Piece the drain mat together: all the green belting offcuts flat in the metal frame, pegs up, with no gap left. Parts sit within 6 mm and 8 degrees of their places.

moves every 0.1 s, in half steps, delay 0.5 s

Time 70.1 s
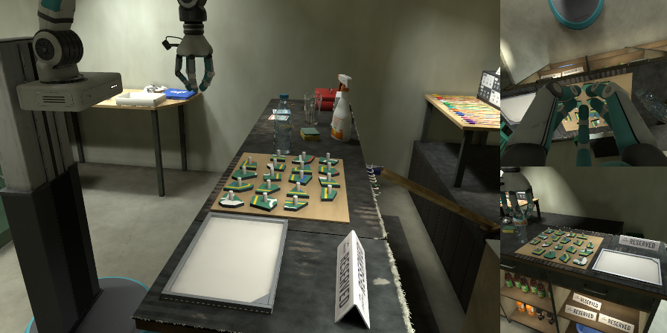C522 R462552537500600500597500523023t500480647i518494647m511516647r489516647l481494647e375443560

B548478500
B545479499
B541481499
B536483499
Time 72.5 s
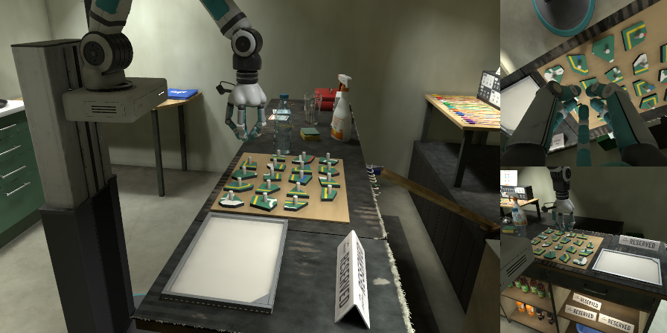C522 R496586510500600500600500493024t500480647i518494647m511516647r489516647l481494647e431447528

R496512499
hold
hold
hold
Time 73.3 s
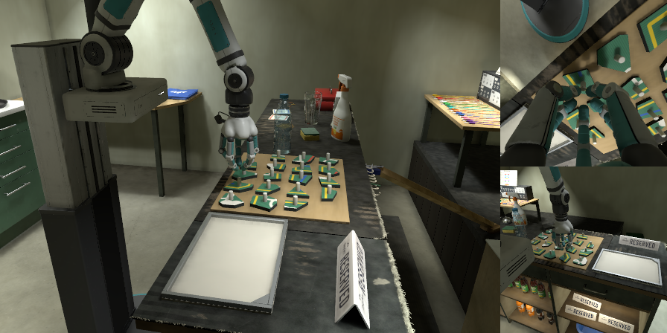C522 R492604511500600500598500478024t500480647i518494647m511516647r489516647l481494647e442454525

hold
R495522496
R494542495t500502500i498501500m499499500r501498500l502500500
R497550497t500505500i495502500m497496500r503496500l505501500
R498546499t500505500
R497534500t500505500i495502500m497496500r503495500l505502500
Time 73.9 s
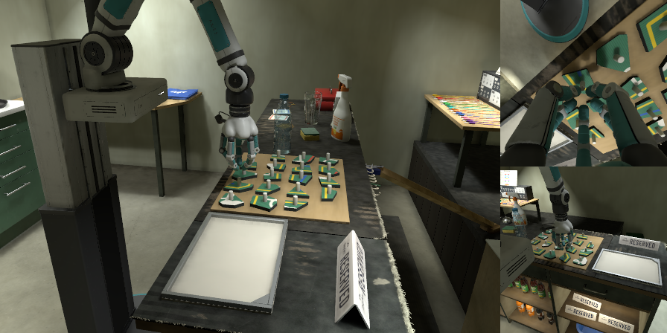C522 R492604511500600500598500478024t500480647i518494647m511516647r489516647l481494647e442454525

R496518499t500505500i495502500m497495500r503495500l505502500
R496506499t500505500i495502500m497496500r503495500l505502500
R498500499t500505500i494502500m497495500l505502500
Rt500502499i496501498m498497498r503496498l503501498
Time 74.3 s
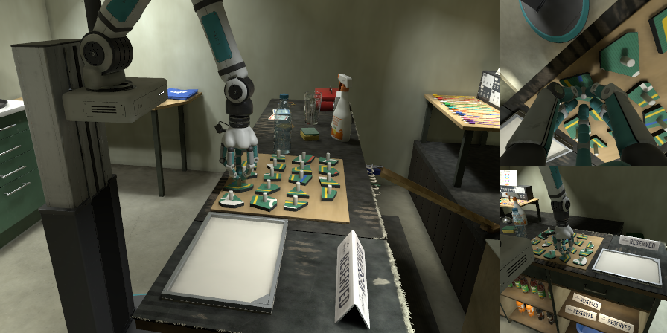C522 R492614510499600500598501478017t500484647i515495647m510513647r491513647l484494647e450460522

Rt500505496i491502494m495493494r506492494l508503494
R498498499t500508494i487504491m492490491r508489491l512504492
R498486499t500509494i486505491m492489492r509489491l513504492
R497468497m493490493r508489492
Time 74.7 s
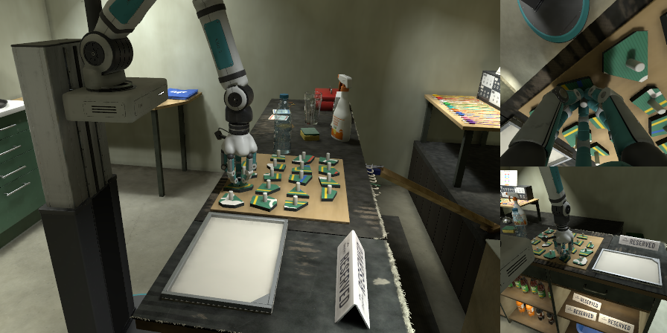C522 R491617510500600500598500478010t500488648i512496648m508511648r492510648l488496648e451461522

R498448490i487504492
R498438477t500508496
R498446448
R500460418
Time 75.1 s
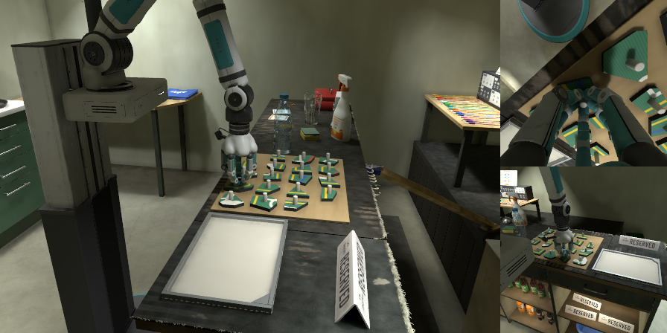C522 R492616510500600500598500478007t500488646i511497647m507509646r493509647l489496647e451461522

R503478396500498500500
R502492388500496500500
R501498387
R501498389498498499500
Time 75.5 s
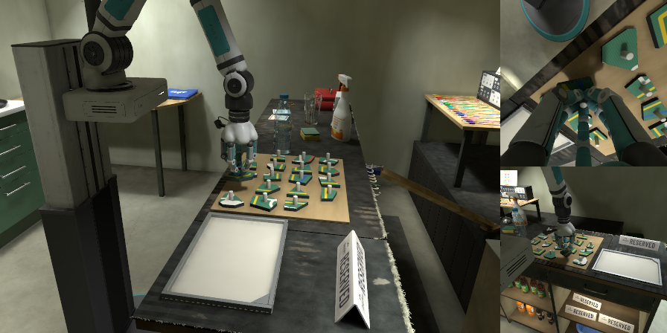C522 R492605505500600500598500478007t500488646i511497647m507509646r493509647l489496647e442454522

R501498389498498499500
R502498391498496499500
R502498391
R501498389499498502500
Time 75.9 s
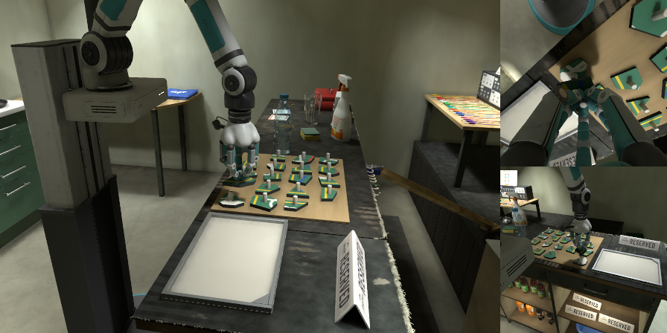C522 R493602482500600501598500480007t500488646i511497647m507509646r493509647l489496647e441457511

R501498389499498502500
R502498391
R502498391498498499500
R502498391498496499500
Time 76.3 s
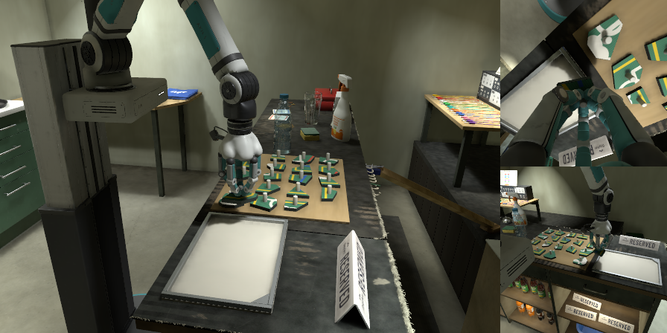C522 R494602458501600501598499482007t500488646i511497647m507509646r493509647l489496647e441463500

R502498391
R502500391498498499500
R501504392498498499500
R503510396497498500500
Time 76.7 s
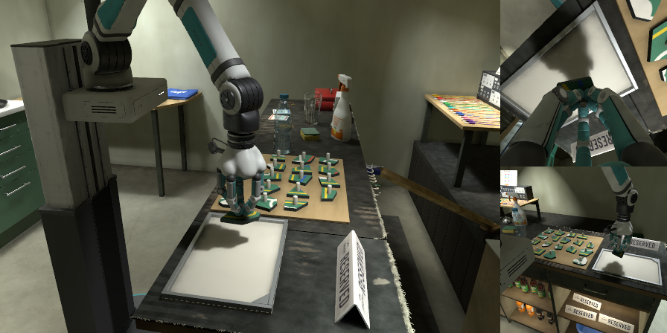C522 R495602433500600501599500484007t500488646i511497647m507509646r493509647l489496647e442472488

R501526416
R502542440
R501542469498500499500
R499532492m494490494r509490492l512505493
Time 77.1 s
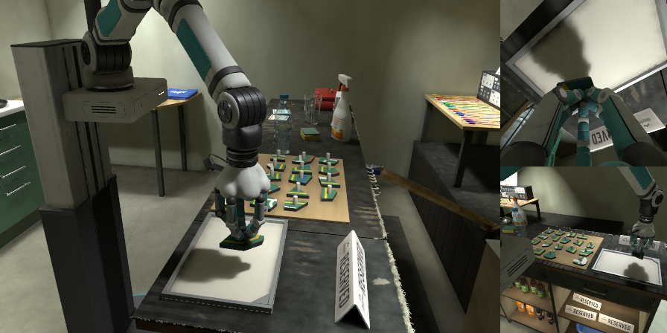C522 R496602412501600501599500485007t500488646i511497647m507509646r493509647l489496647e442481480

R499514502
R497504503
hold
hold
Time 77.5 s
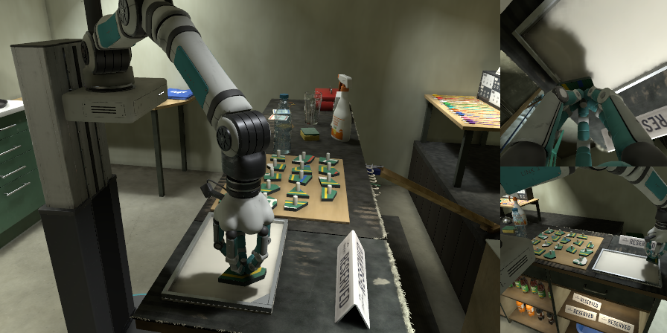C522 R496611395500600501599500486007t500488646i511497647m507509646r493509647l489496647e443502469

R499496502
hold
R503496503500498500500
R507496501500496500500
R509500502500496500500
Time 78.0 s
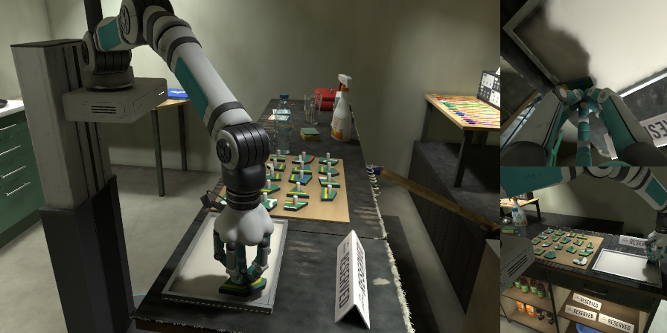C522 R496613395500600500599500486007t500488646i511497647m507509647r493509647l489496647e443504469

R504508501
R500512503
R497510503
R499508502
R500510500
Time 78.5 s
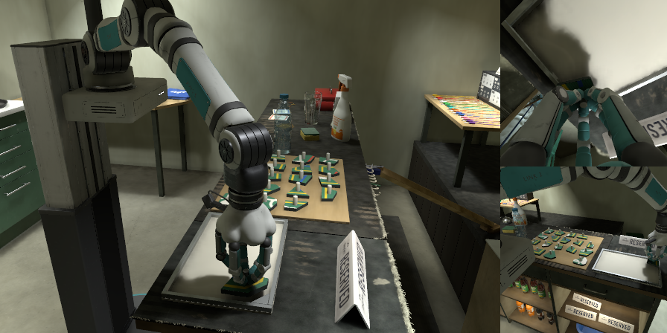C522 R498613394500600500599500488007t500488646i511497647m507509647r493509647l489496647e444505469

R500508500
R499504502
hold
hold
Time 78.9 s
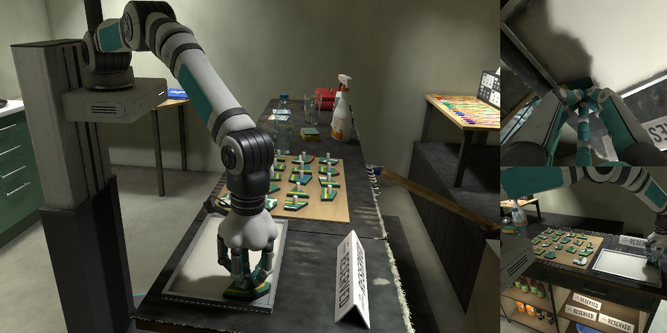C522 R498616394500600500599500489007t500488646i511497647m507509647r493509647l489496647e444507468

hold
hold
R499496504
hold
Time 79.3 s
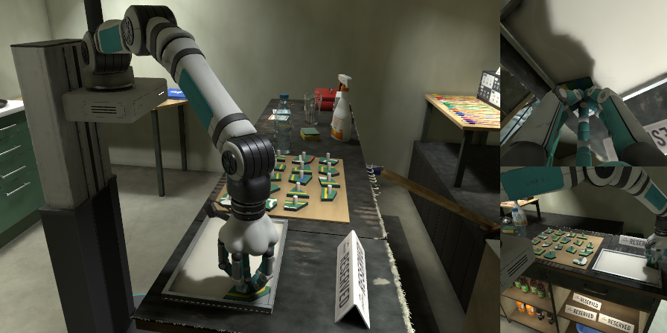C522 R498618394500600500599500489007t500488646i511497647m507509647r493509647l489496646e445509468

hold
R497498503
hold
Rt500506497i489503494m495493496r506492495l509503495
Rt500502499i496501498m498498498r502497498l503501498
Rt500499500i501500500m501500500r500501500l499500500
Rm501500500
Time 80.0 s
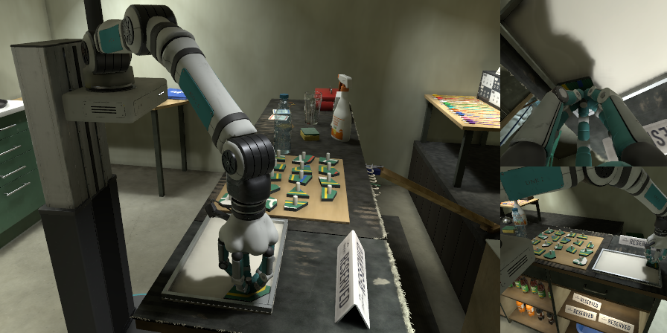C522 R499618394500600500599500489007t500488646i511497647m507509647r493509647l489496646e445509468

Rt500499500m501500500r500501500
Ri501500500m500501500l499500500
Rt500497499i503499499m502503499r498502499l497499499
Rt500493499i508497499m504506499r495506499l493498499
Rt500494500i506498500r496505500l494498500
Ri504498500m502504500r497504500
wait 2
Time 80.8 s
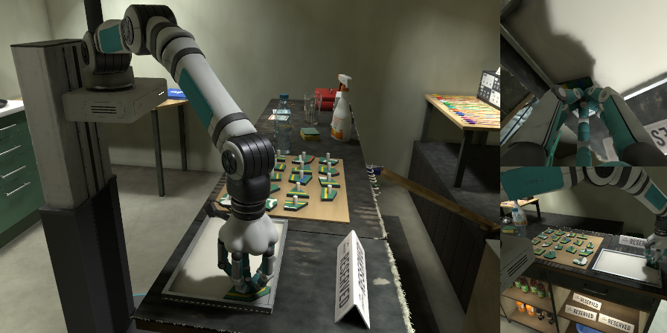C522 R498618394500600500599500489012t500486647i514496647m508511647r492511647l487496647e445509468

R497496503
hold
hold
hold
R499494502
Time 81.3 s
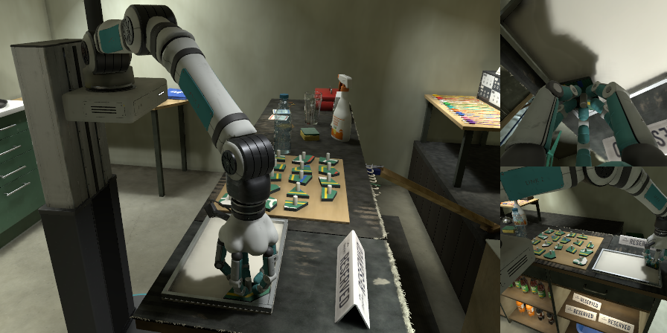C522 R498618394500600500599500489024t500480647i519494647m511516646r488516646l481494646e445509468

R499484502
R499468504
R500448516
R502436528
R505442558
R510460589
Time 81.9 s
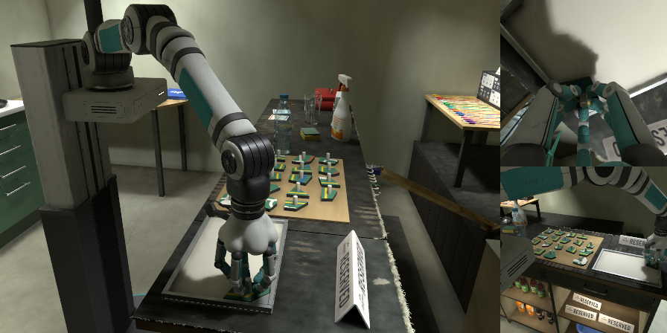C522 R498617394500600500599500489024t500480647i519493647m511516646r488516646l481494646e445508468

R513480607
R515494611
R513498612
R513498612
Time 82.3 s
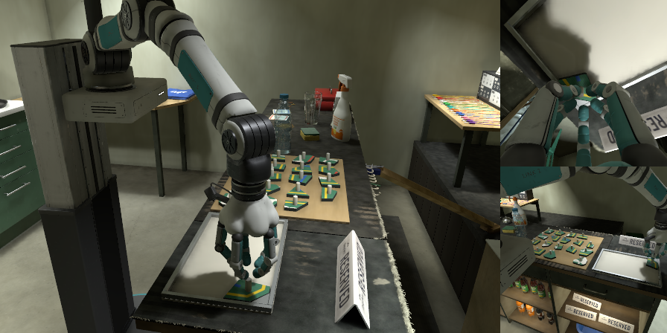C522 R499606398501600500599499488024t500480647i519493647m511516646r488516646l481494647e444495473

R513500612
R513500612
R513500612
R513500612
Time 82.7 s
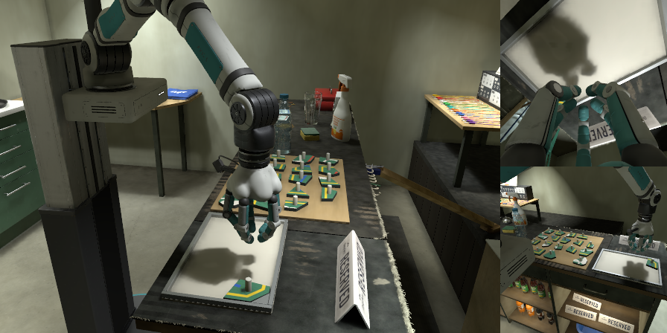C522 R502603421500600500599500489024t500480647i519493647m511516646r488516646l481494647e445480484

R513500612
R513500612
R515500611
R513500610
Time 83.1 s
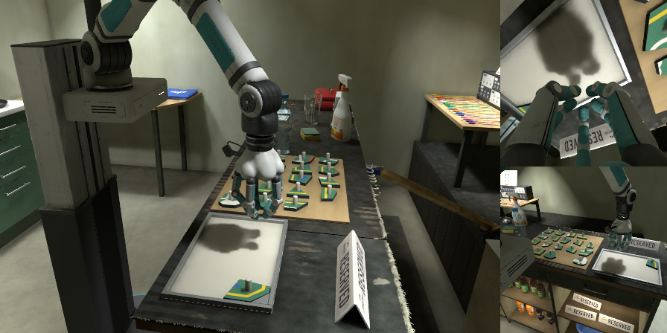C522 R505603445500600500599500488024t500480647i519493647m511516646r488516646l481494647e447471495

R513500610
R513500610
R512500606
R512500596
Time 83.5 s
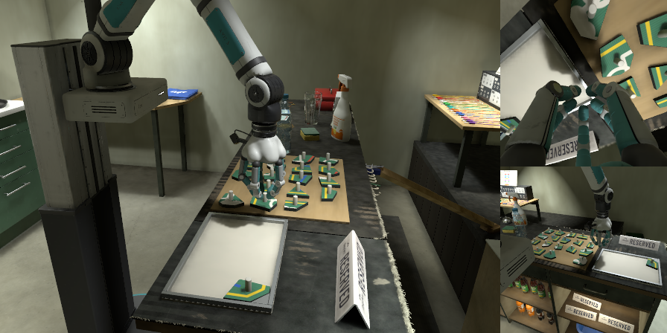C522 R508604466500600499599500489024t500480647i519493647m511516646r488516646l481494647e449467504

R508500570
R503500542
R500498518
hold
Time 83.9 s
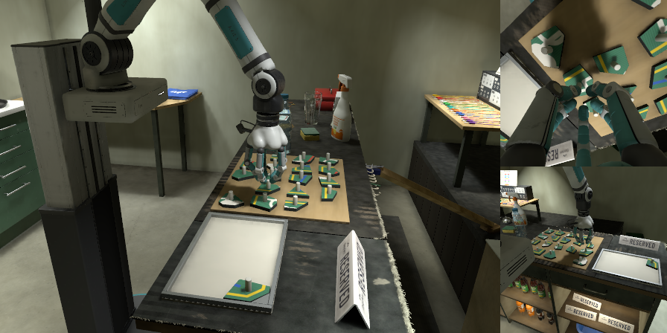C522 R512604493500600499599500488024t500480647i519493647m511516646r488516646l481494647e451462518

hold
hold
hold
hold
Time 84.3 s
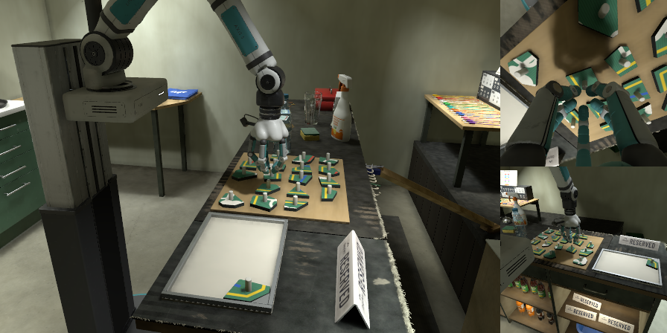C522 R513604507500600500599500489024t500480647i519493647m511517646r488516646l481494647e452462523

R498500496
hold
hold
hold
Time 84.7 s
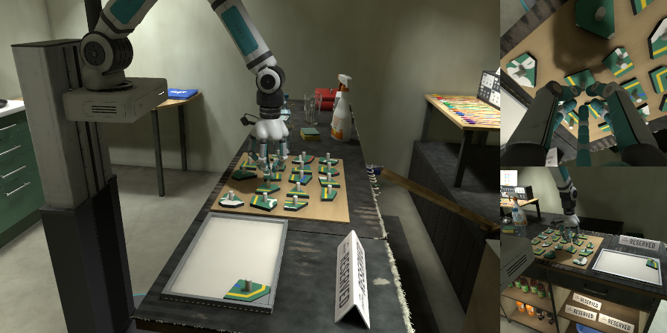C522 R513604507500600500599500489024t500480647i519493647m511517646r488516646l481494647e452462523

R497518497
R497540497t500502500i499501500m500499500r501499500l501500500
R497550497t500505500i496502500m498497500r503496500l505501500
R497546497t500505500
R496532499t500505500i495502500m498496500r503496500l505502500
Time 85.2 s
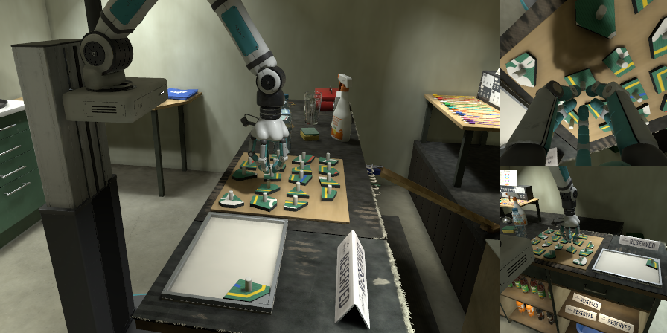C522 R514605506500600500599500489024t500480647i519493647m511517646r488516646l481494647e452462523

R497518500t500505500i495501500m498496500r503496500l505502500
R497508500t500505500i495501500m498496500r503496500l505502500
Rt500505500i495502500m497496500r503496500l505502500
Rt500500499i494502499m497496500r501499499l506502499
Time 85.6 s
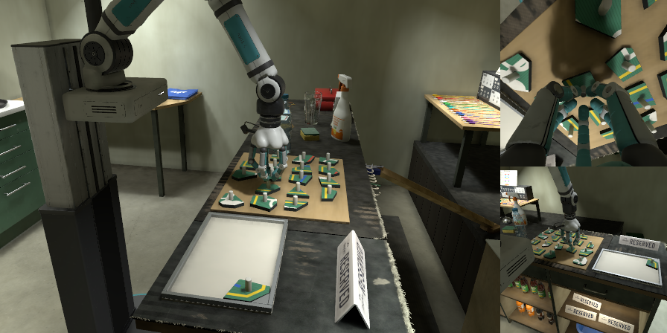C522 R513613506500600500599500489020t500483647i517494647m511515646r489515647l483494647e457467521

Rt500503498i496501497m498498498r503496497l504501497
R498496499t500507496i492503494m495494495r505492494l509503494
R498486499t500510494i488504491m493491492r508489492l513504491
R498470499t500509495i487504492m493490493
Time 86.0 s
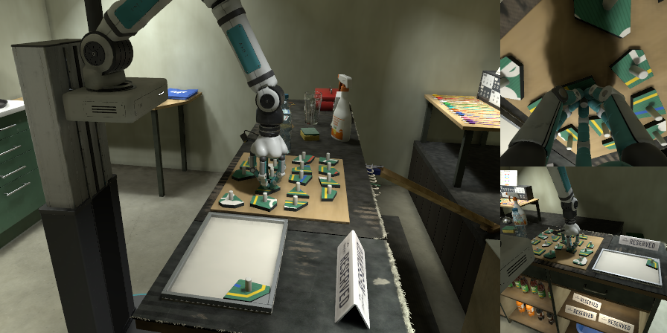C522 R513617506500600500599500489011t500488647i513496647m509511647r492511647l488496647e459469521

R497450492500498500500
R494438479500492500500
R492444451500478500500i488503493
R488460423500464500500
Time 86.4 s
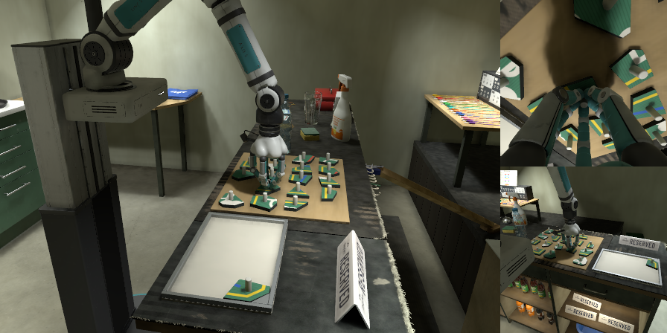C522 R513617506500600500599500489008t500489646i512496647m508511646r493510647l489496647e458468521

R488478402502452501500
R487490393500446500500
R487496390499444502500
R484498391499444502500
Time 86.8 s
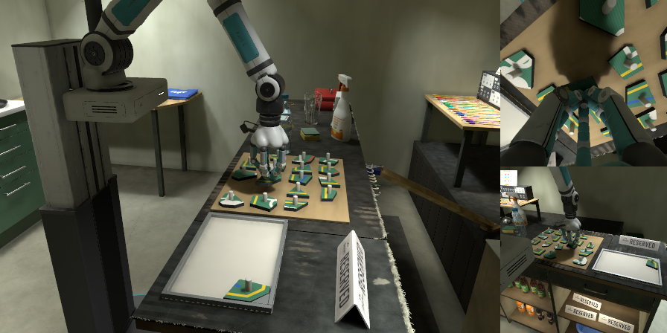C522 R513606503501600500600499493008t500489646i511497646m508510646r493510646l489496646e452462520

R485498392498444499500
R484498393498444499500
R484498393498442499500
R485500392500442500500
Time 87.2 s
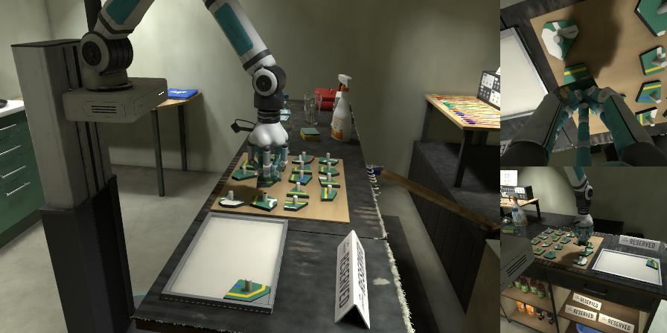C522 R511602485500600501597499524008t500489646i511496646m508510646r493510646l489496646e449463513

R487500393499444502500
R487498393497444500500
R486496395498444499500
R486498395498446499500
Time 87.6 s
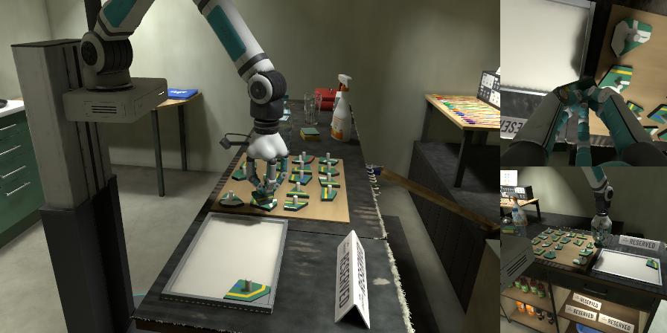C522 R508602458500600501576500566008t500489646i511496646m508510646r493510646l489496646e448469499

R486504395498452499500
R486512400498460499500
R489530421498474499500
R492544445497488500500
